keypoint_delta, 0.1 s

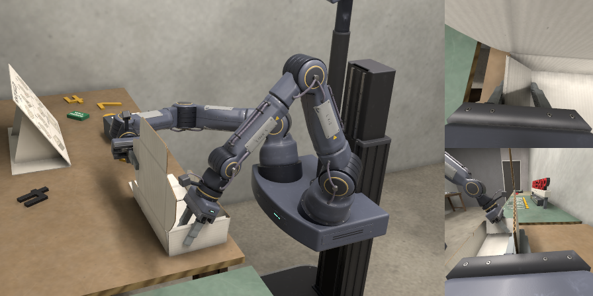R -225 691 1321, 37 13 -92, -92 -7 -38, 3. L -83 802 1138, -46 86 -22, -41 1 91, 52. Base. Camera 844, 1 43 90, 100 -2 0

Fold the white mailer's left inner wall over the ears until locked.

R500501500494502499503503503 L500509498507503491504499500 B500500500
